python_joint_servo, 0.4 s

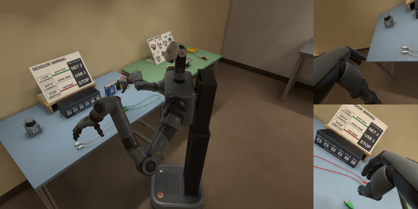R joints 10 42 -25 144 -6 -111 73, 468 -252 215, 26 -7 -96, 76 -59 25, 24, tips 17 26 123, 25 66 124, 6 67 124, -13 40 67. L joints 26 53 15 128 57 -113 30, 497 347 341, 0 0 -100, -100 0 0, 96, tips 17 13 122, 29 -106 123, 6 -107 125, -18 -107 121. Torso joints 680. Base. Camera 128 1082 1091, 4 -80 -60, -100 -5 0
right.servo_j([0.183, 0.727, -0.439, 2.518, -0.099, -1.946, 1.278])
right.gripper.move(0.024)
right.move_thumb(0.017, 0.026, 0.123)
right.move_index(0.025, 0.066, 0.124)
right.move_middle(0.006, 0.067, 0.124)
right.move_ring(-0.013, 0.040, 0.067)
left.servo_j([0.454, 0.917, 0.255, 2.243, 0.990, -1.969, 0.515])
left.gripper.move(0.096)
left.move_thumb(0.017, 0.013, 0.122)
left.move_index(0.029, -0.106, 0.123)
left.move_middle(0.006, -0.107, 0.125)
left.move_ring(-0.018, -0.107, 0.121)
torso.move(0.680)
base.move(0.000, 0.000, 0.000)

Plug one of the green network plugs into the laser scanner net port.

right.servo_j([-0.134, 0.545, -0.529, 2.406, -0.542, -1.720, 1.357])
right.gripper.move(0.026)
right.move_index(0.025, 0.068, 0.124)
right.move_middle(0.006, 0.068, 0.124)
right.move_ring(-0.013, 0.040, 0.066)
left.servo_j([0.452, 0.917, 0.256, 2.245, 0.989, -1.968, 0.515])
